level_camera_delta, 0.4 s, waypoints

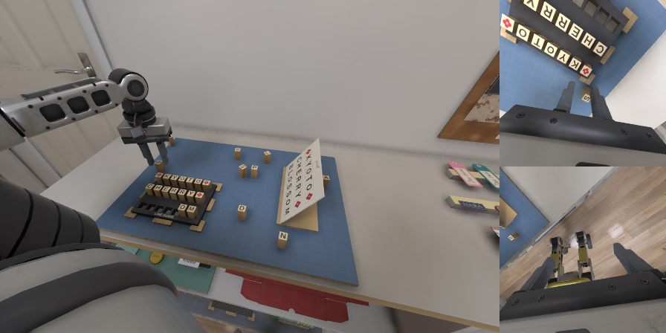R 286 169 11, 0 100 0, 80 0 -60, 110. L -264 347 439, 1 100 0, -99 0 -11, 30. Base. Head 37 40. Camera 433, 0 65 76, 100 0 0

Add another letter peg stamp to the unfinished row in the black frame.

R500500500 L479510531501533500500 B500500500
